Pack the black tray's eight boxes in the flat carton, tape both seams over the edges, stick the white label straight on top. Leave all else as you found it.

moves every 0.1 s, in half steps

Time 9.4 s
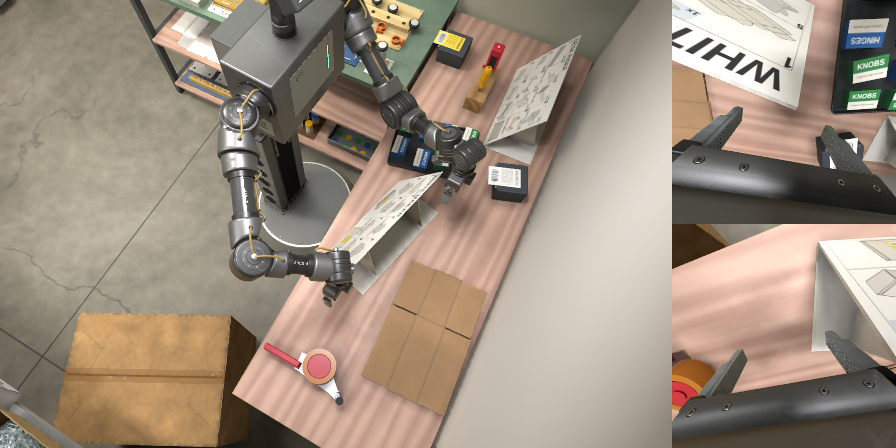C567 R497870345500600500554500584110e443775340 L593842424500600500554500584110e548813482

L500500500500500500484
hold
hold
hold
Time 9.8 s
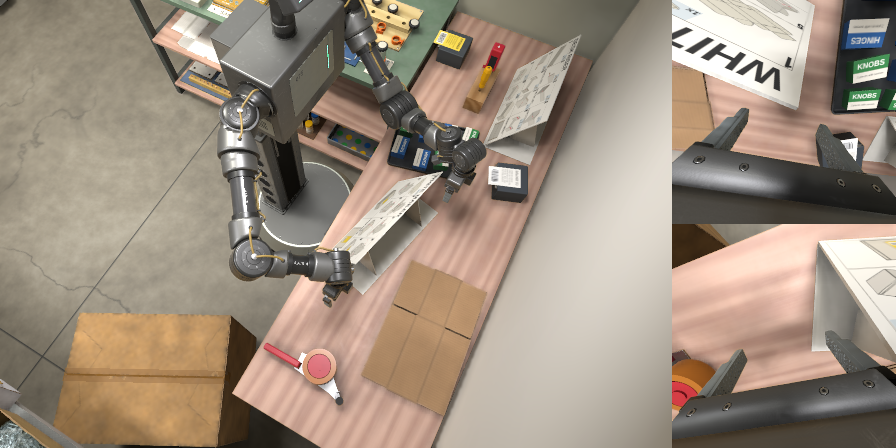C567 R497870345500600500554500584110e443775340 L593842424500600500554500584094e548813482

hold
hold
R501496498 L507494499498500495497
R501480483498498499500 L545466493491500476500
R501462465497498496500 L589434485483500452496
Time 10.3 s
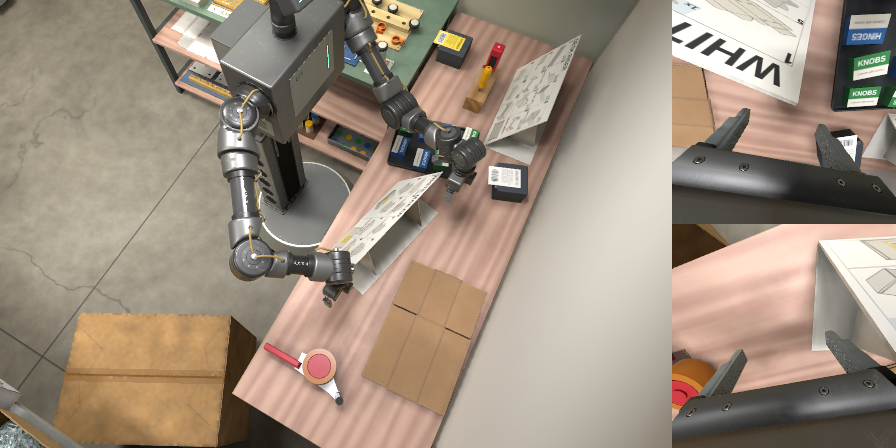C567 R497869344500600500553500585110e443774340 L596841424505600498553499584091e549813483

R502450454495496496500 L616408479477504436500
R501446452496496494500 L619398481477512432497
R502446453495496496500 L610394483481524432500
R502448450495498496500 L597396486490534431496
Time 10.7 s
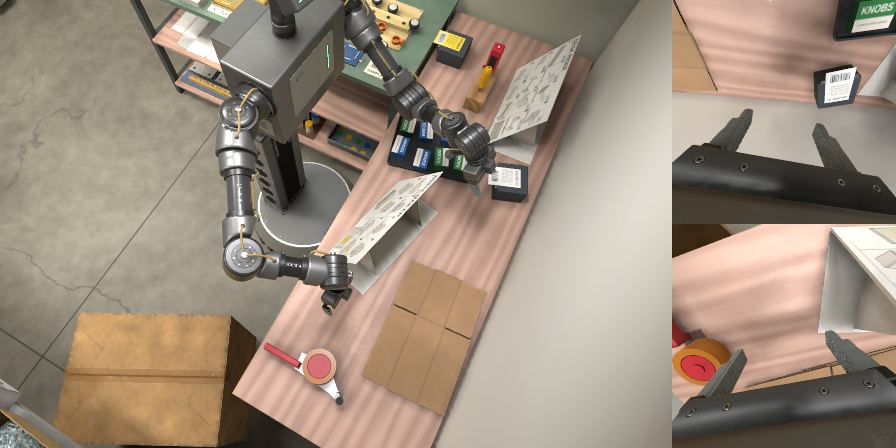C567 R498859335504600497551500586110e439769339 L617822420544588483557488582084e560810490

R502448453495496496500 L579398487505546429500
R504446453496496494500 L563398488518554429497
R506444459496494494500e491458496 L544402487534562428500
R507442461496494494500e493452497 L528406487546564426497
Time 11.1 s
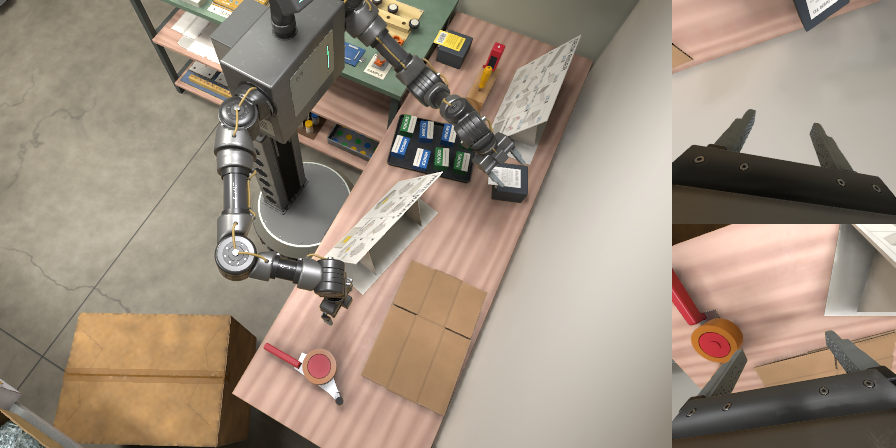C567 R498849327507600495549501587110e436763338 L630803417572563469567452557077e572804500

R512438466494494493500 L515416483556566424500
R514438469494494490500 L503428479561566423496
R516436475494492490500 L489444477564568424500
R517436479494492490500e487464500 L475460477567566428497
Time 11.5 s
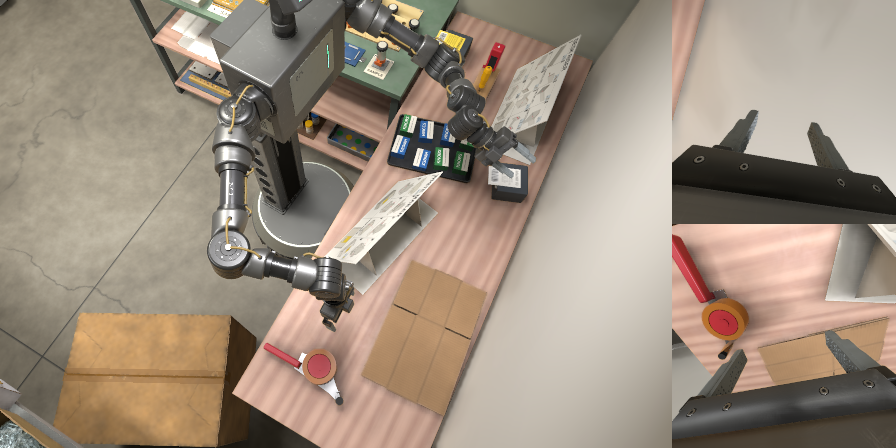C567 R501837320513599492545502589110e434756338 L631789413581537454544410504070e585790512

R521436488494490490500e491462500 L466476479569564433500
R526436497494490490500e493464501 L463488485568562435496
R530436507494488489500 L461498495568560441500
R531440514494488489483 L457514502568558446497
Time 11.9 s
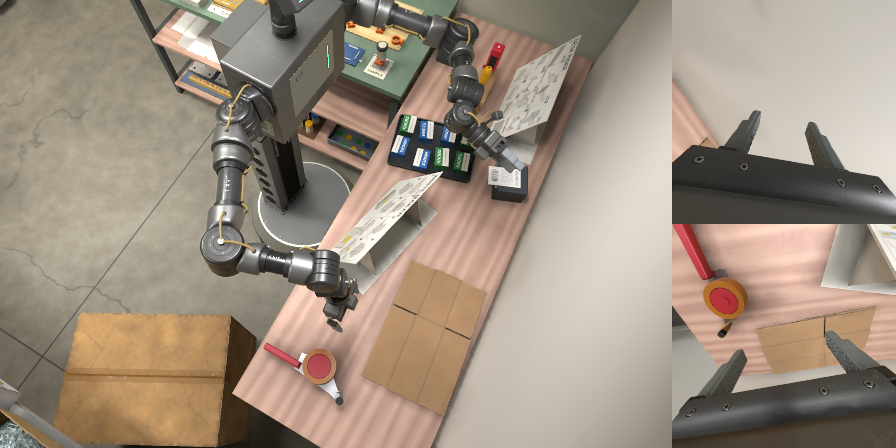C567 R505825319520597489539502592110e433750338 L624786410572528437494411454063e593774521

R534444522494486490500e499476502 L455524510569558448500
R534450531494486490460e507470503 L458536520573560448500
R537454539494486493460e507466503 L458550533579562449500
R536458546494486493460e515468505 L461562546586564450500
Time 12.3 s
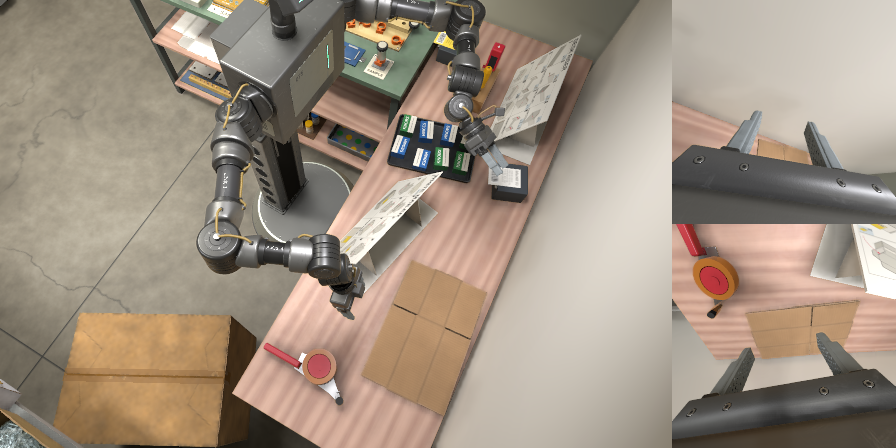C567 R511816324527595487531504595080e433745338 L616792413557538427446450432060e595762528

R538464551495486496470e518474504 L463566560587568452500
R535470552497486496500e524478505 L466566568586570459500
R536476555498486499500e528470507 L468558573583574464500
R535480556497486501500e538468509 L470548572579574469500
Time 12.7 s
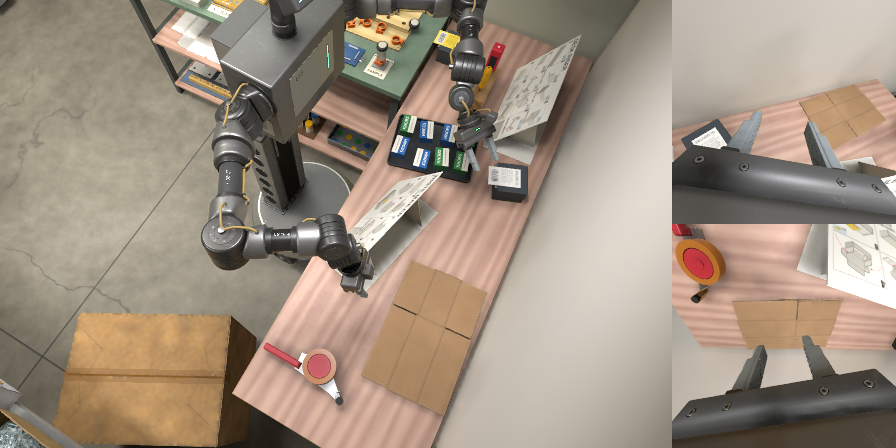C567 R519809334531594487522506597050e437739339 L609805426539563433412506454060e596750533

R534486560496486503500e540468510 L472536569574576475500
R533488562498486504500e547468513 L475526563569576480500
R533492562501484507500e554466517 L474514550562576485500
R533498562502484510500e561468520 L472508540559576488500
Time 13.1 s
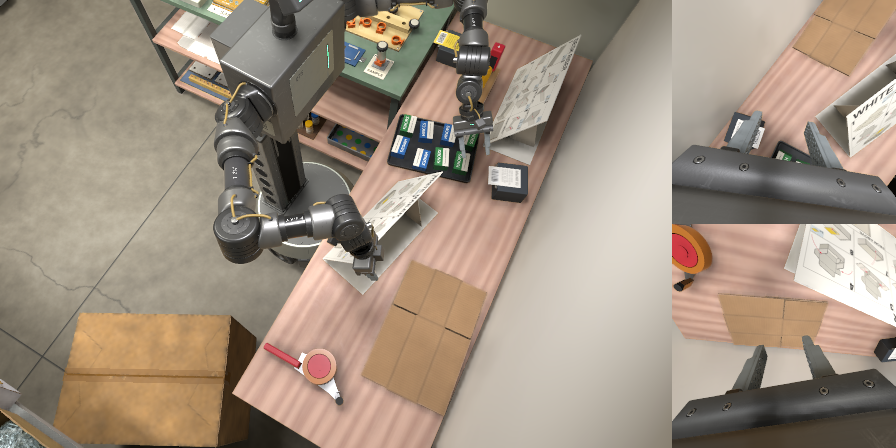C567 R524807344530595488514508599050e446733342 L605810437524583449404529502060e594739531

R533502562502482514500e569470523 L474502527553576490500
R530508563503482517500e574464530 L473502516551578491500
R528510562505482522500e583470535 L473500505546580491500
R527516559505482527500e590478540 L470500497545582490500
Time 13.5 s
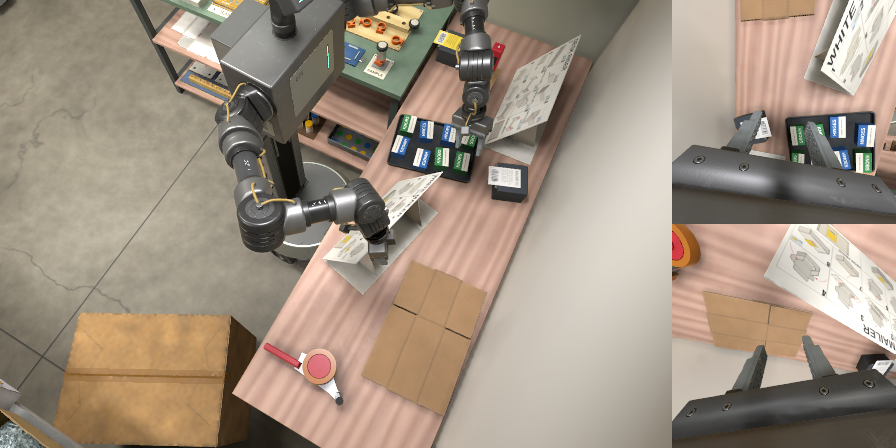C567 R531808357520598493500507600050e460727347 L600811442509596475426524563060e590730519

R525522560507480532500e600486547 L470500488542584491500
R523524555509478533500e599478558 L470502484537582491500
R514516535507486523500 L480502486525558494500
hold
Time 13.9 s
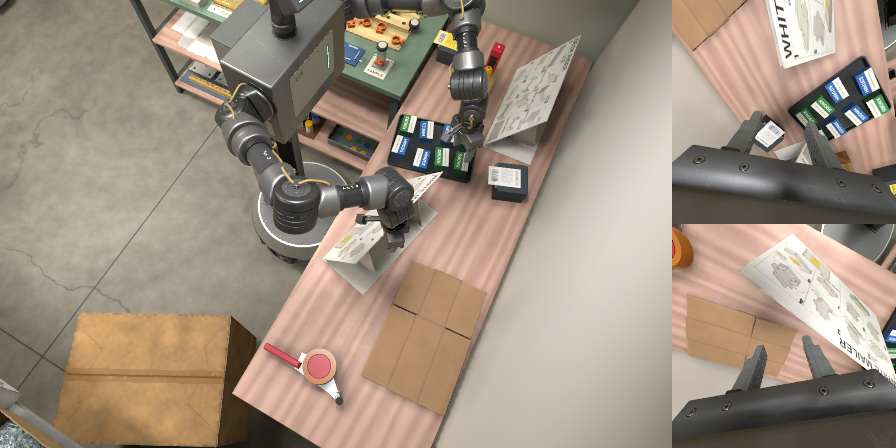C567 R536812367501600500487500599050e477724356 L594811439507600494468508594060e582724502

R500500504
hold
hold
B500500498
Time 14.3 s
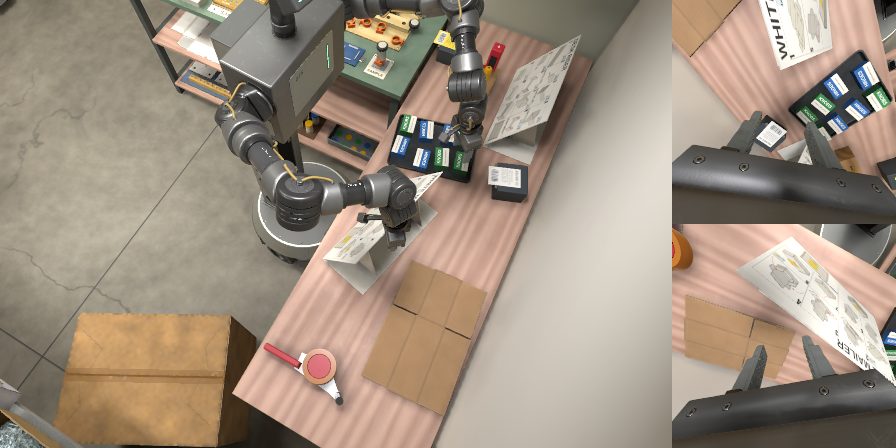C567 R535812367500600500487500599050e478724356 L594811440508600495470507595060e581724501

B500500493
B500500484
B500500475
R495500497 B500500467
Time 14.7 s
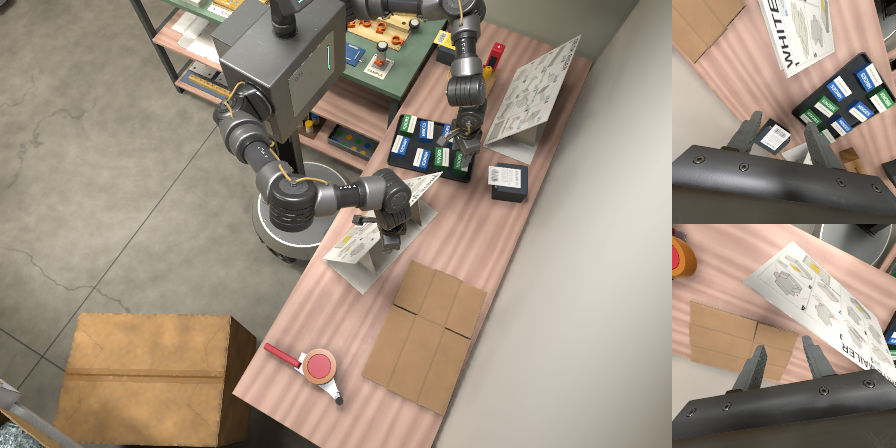C567 R532812365500600500490500600050e473724355 L593811436507600495473507596060e581724497

L495500496 B500500459
B500500451
B500500444
R498498499 L498498499 B500500439
